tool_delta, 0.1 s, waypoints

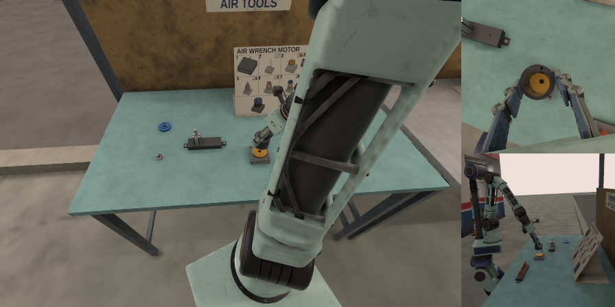R 119 504 479, -25 91 34, 81 0 59, 57. Camera 624, 0 78 63, 100 0 0

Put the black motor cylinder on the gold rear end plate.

R495500512500500500488
